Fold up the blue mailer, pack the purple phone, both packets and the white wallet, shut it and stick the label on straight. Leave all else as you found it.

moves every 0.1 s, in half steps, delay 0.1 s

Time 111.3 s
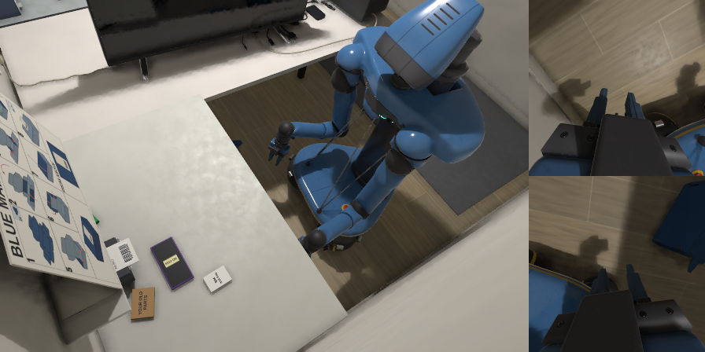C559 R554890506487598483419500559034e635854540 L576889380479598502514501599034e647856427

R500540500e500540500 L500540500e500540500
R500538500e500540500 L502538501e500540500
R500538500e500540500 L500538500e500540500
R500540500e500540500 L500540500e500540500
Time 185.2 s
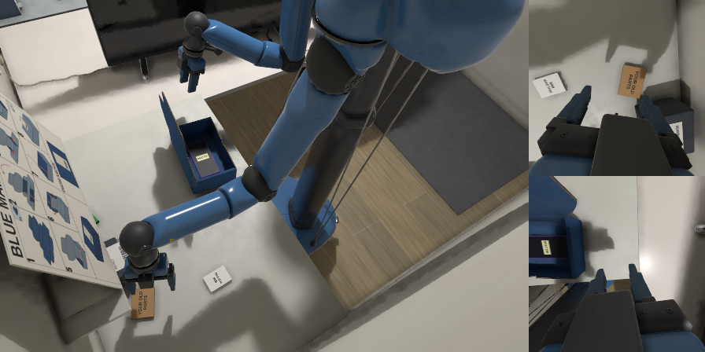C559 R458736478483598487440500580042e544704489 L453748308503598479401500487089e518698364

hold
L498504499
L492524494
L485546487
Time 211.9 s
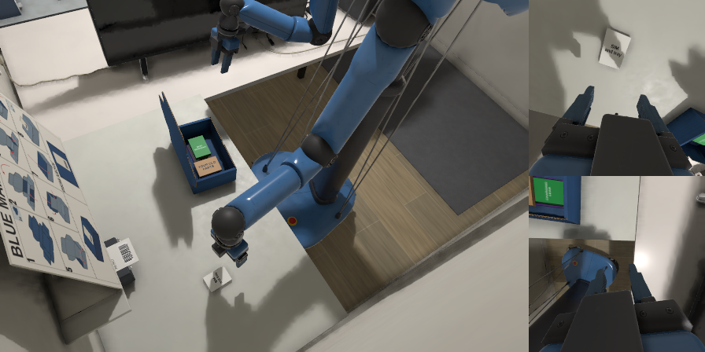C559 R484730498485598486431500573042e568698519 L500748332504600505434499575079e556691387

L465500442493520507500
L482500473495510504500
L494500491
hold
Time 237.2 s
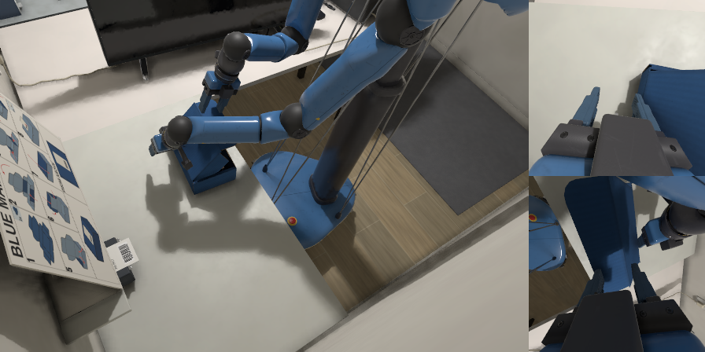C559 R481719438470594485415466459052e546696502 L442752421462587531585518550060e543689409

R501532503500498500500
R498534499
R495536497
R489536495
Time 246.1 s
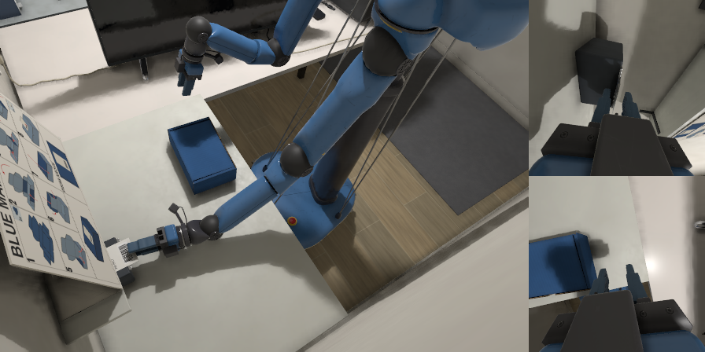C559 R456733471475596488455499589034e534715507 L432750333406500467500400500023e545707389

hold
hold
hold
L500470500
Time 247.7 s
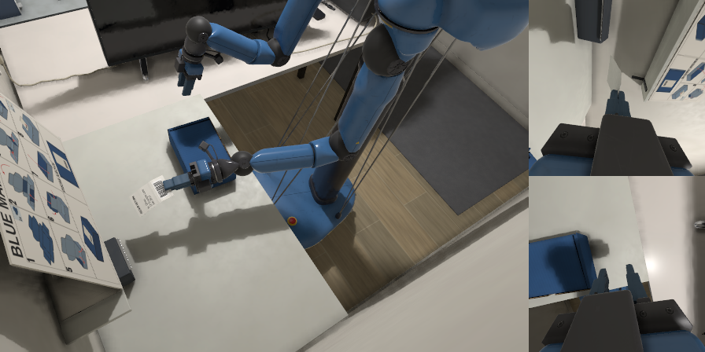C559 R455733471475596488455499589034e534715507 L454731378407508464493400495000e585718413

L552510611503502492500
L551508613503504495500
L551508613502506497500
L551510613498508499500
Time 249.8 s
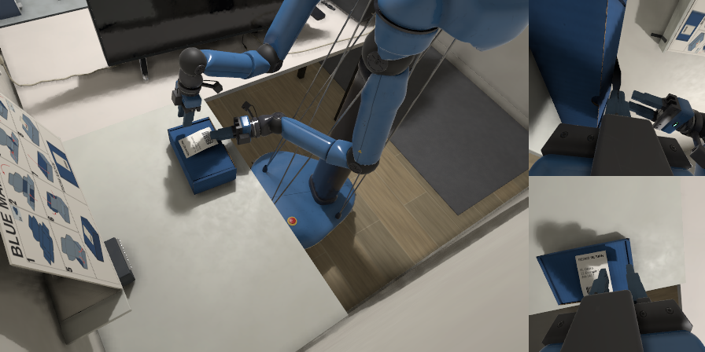C559 R460735436486599491455501589034e525708489 L481745433404509474492400496000e597717400

R513544446511500481500
R509564477511500484500
R503556495506500492500
R500538500
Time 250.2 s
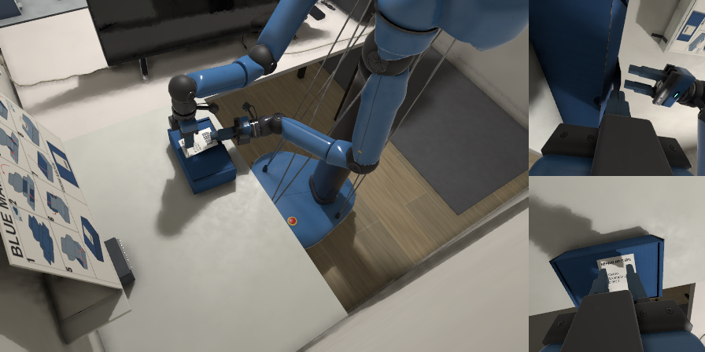C559 R463744423499600500455500589034e519700479 L481746433404509475492400495000e597717400

R501526503
R501520503 L500500500499500502512
R500510500
L500500500500500500500
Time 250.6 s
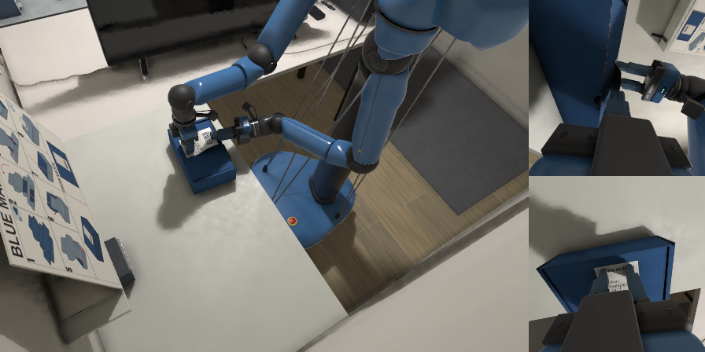C559 R463750424500600500455500589034e519701479 L481746433404509475492400496000e597717400

hold
hold
hold
L498500499
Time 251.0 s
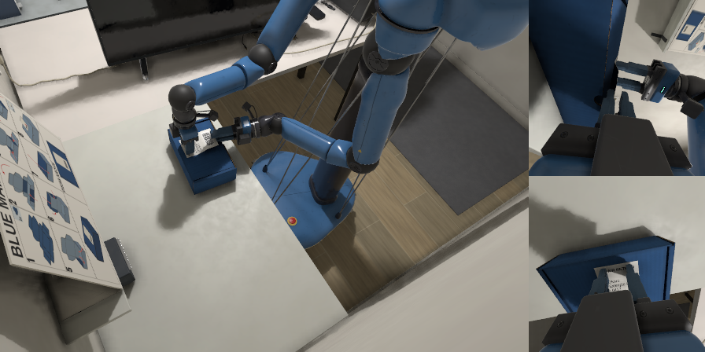C559 R463751424500600500455500589034e520701479 L481746433404508474492400496012e597717400

hold
R500508500501500498500
hold
hold
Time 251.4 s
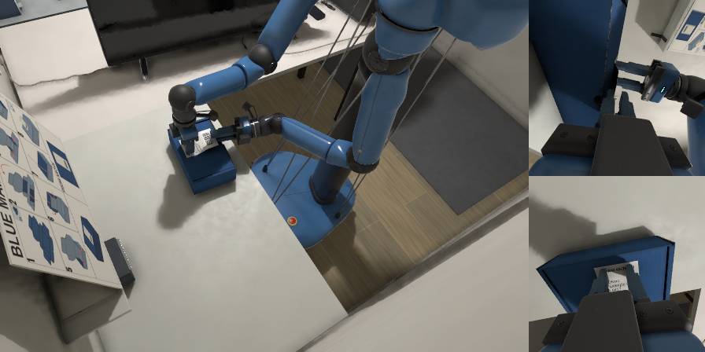C559 R463751424500600500455500589034e519701479 L481746433404508475492400496012e597717400

hold
hold
L497502498
hold
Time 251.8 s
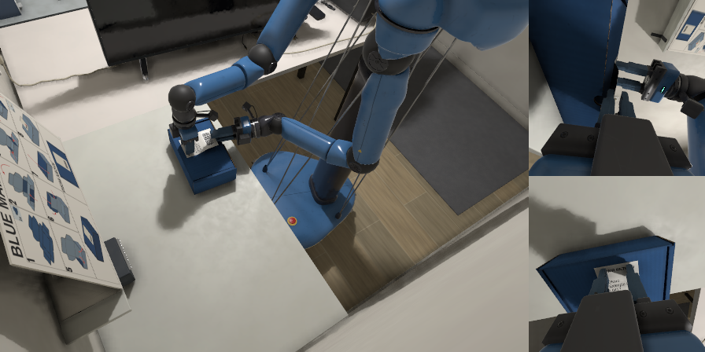C559 R463751424500600500455500589034e519701479 L481746433404508475492400496012e597717400

hold
hold
L511496502
L522494503
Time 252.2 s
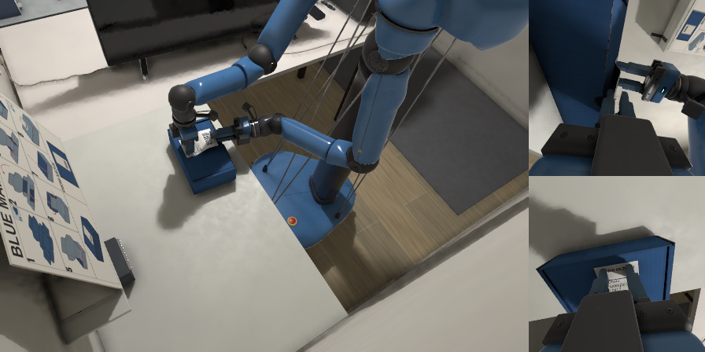C559 R463751424500600500455500589034e519701479 L481746433404508475492400496012e597717401

L532496507
R499506502 L535494505500500500500
R499486502 L535488473500496500500
R505466503 L535482439500490500500
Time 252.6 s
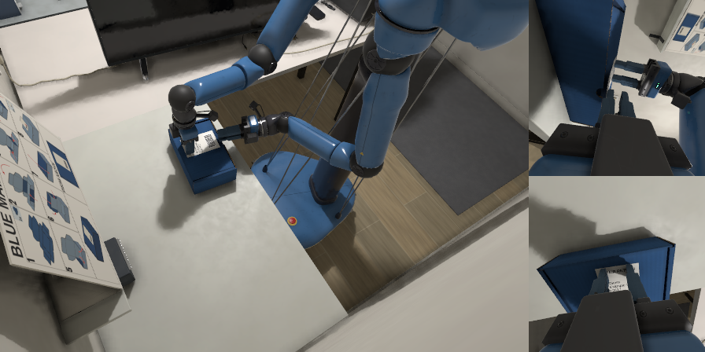C559 R463750424500600500455500589034e519701479 L488745433404509474492400496012e599716396

R531470514499500502500 L536476423502488501500
R558494528 L537470421501486503500
R546516525 L538466420502482504500
R518528510501500498500 L536462420502480504500
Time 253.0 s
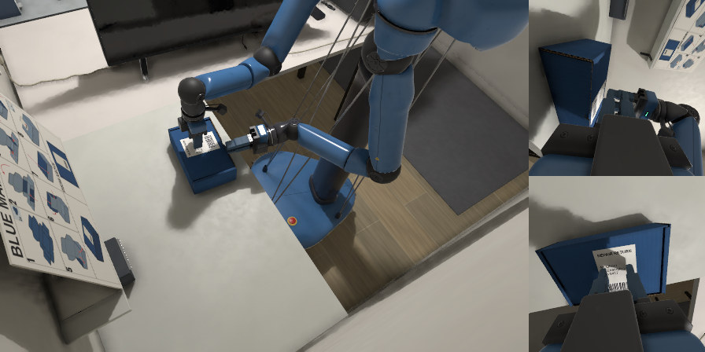C559 R470747427499600499455500589034e524705483 L496739416407508465493400494012e610712390

R502528501 L532462418502478504500
R498522499 L529466423502478504500
R498512499 L518478452501486503500
R499506502 L507492483501494503500
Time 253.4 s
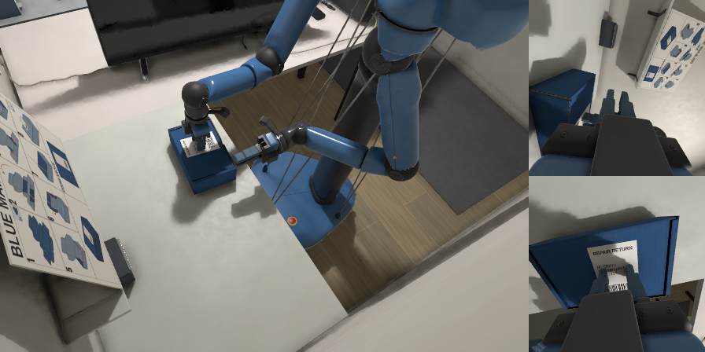C559 R471751428500600500455500589034e526706484 L503731399413507451497400491012e621707390

R497486501499500502500 L499500497
R503466502496500502500
R531470514494500505500
R557494527493500507500
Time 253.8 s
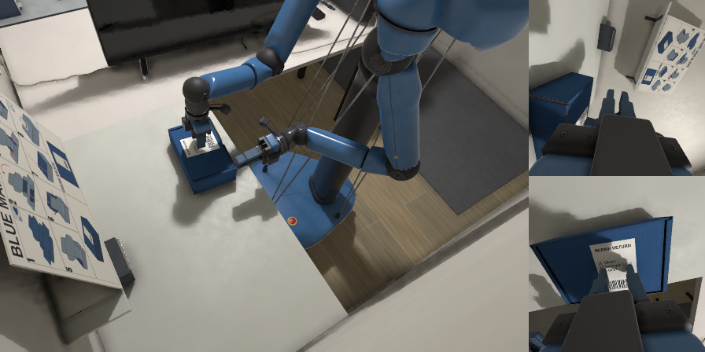C559 R472746428498600498455501589034e527707485 L503731398413506450498400491012e622707390

R546516525500500500500
R519526511508498491500
R503528502508500491500
R498524499
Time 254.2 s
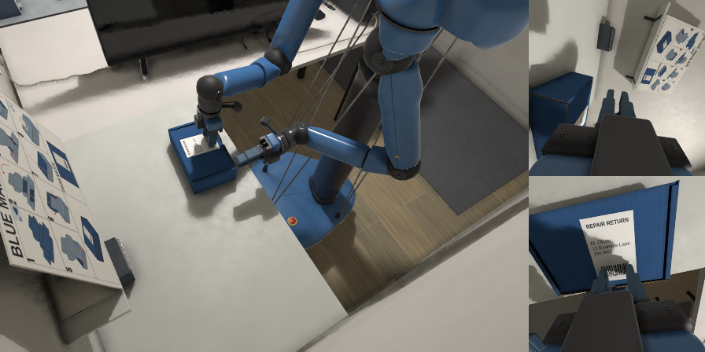C559 R480750432499600499455500589034e533711490 L504731399413506450498400491012e622707390

R498512499501500498500
hold
hold
hold
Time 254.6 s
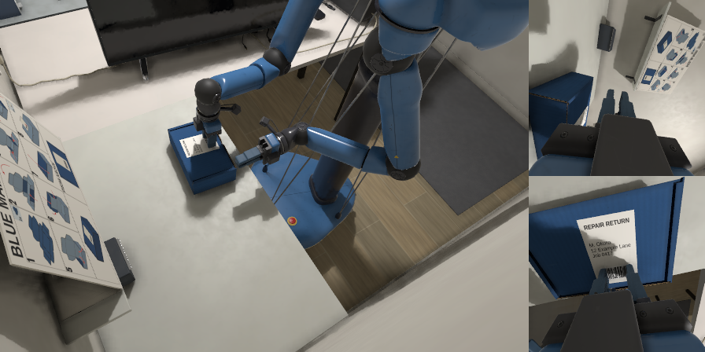C559 R480751432500600500455500589034e533710489 L503731399413506450498400491012e622707390

R497470498489500509500 L498500499500500500519
R492434502479500520507 L498500499500500500538
R484426520478500521500
R473440542485500519520 L502498501500500500540
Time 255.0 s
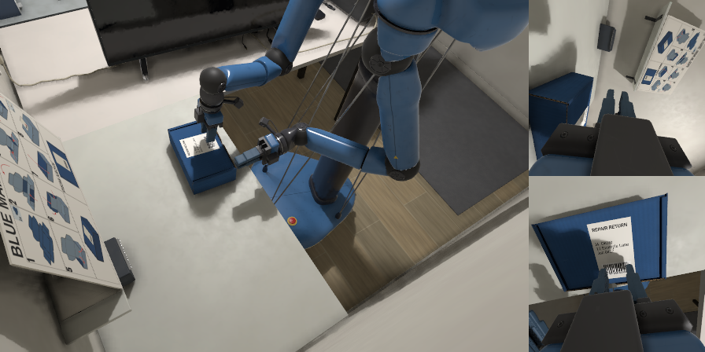C559 R478742432490599490455505589036e535712492 L503731398413506450498400491019e622707390

R461460568491500516500 L501498503498500499540
R452476588496500512513 L499500502498500499529
R447484595500500510500
R447484595503500509513
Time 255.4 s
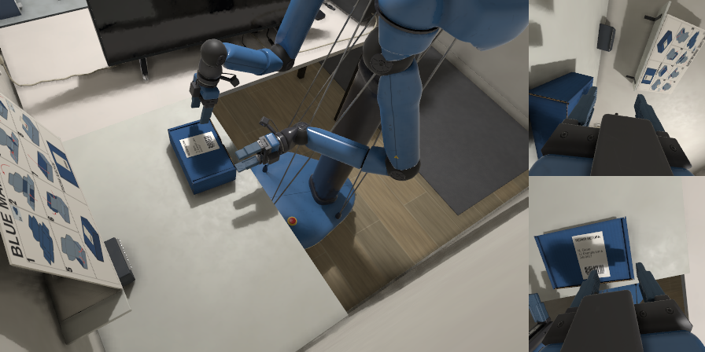C559 R469734449480597484454505589067e537715500 L503731399413506450498400492070e622707390

R451484592505502511500
R458486583503502509500
R473492554504500505500
R486496527503500502500
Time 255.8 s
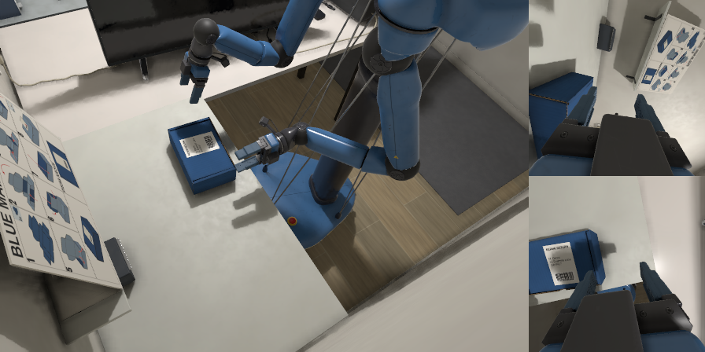C559 R460731467473595485455501589080e537715506 L503731399413506450498400492070e622707391

R494498508 L501500498
hold
hold
hold
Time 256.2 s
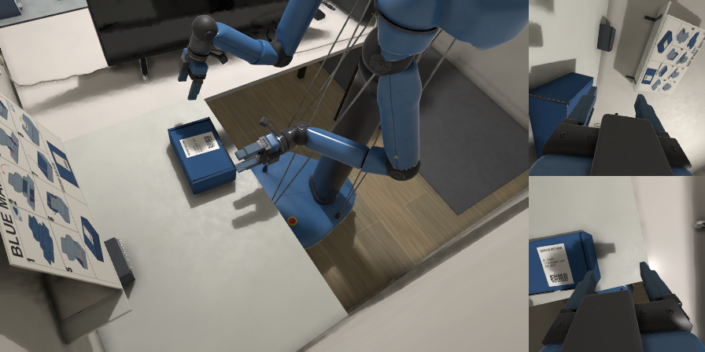C559 R458731469473595487455500589080e537715507 L503731398413506450498400492070e622707390

hold
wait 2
L502500501
hold
hold
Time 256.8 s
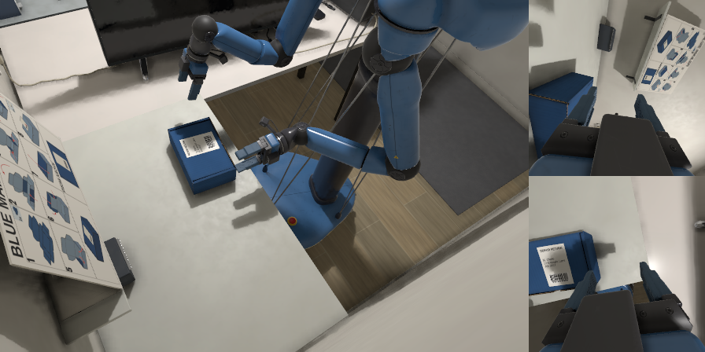C559 R458731469473595487455499589080e537715507 L503731399413506450498400492070e622707390

hold
hold
hold
hold
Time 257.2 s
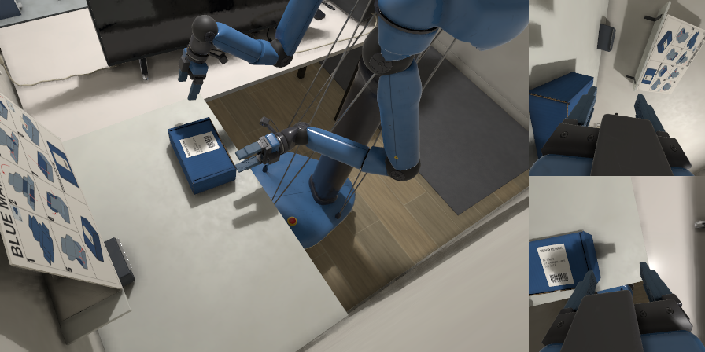C559 R458731469473595487455499589080e537715507 L503731399413506450498400492070e622707390

hold
hold
hold
hold
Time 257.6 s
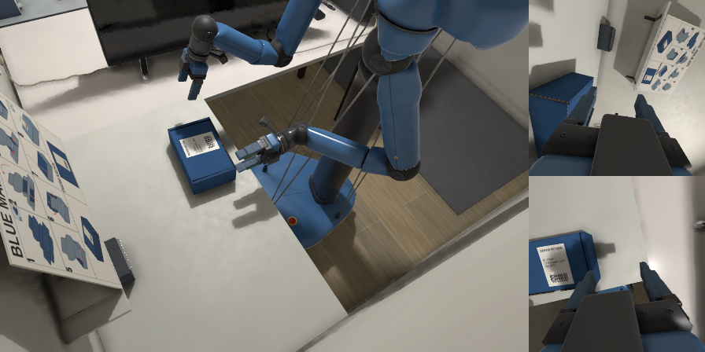C559 R458731469473595487455499589080e537715507 L503731399413506450498400492070e622707390

done
